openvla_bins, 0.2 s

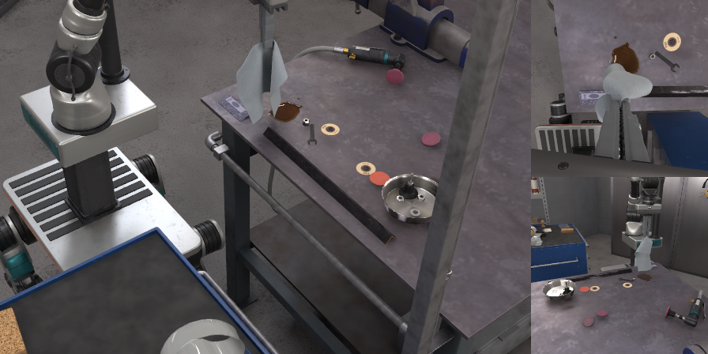R 2 -339 1981, -1 74 67, 45 60 -66, 3. Camera 2162, 1 -74 -67

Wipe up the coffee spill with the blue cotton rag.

128 128 128 128 128 128 11
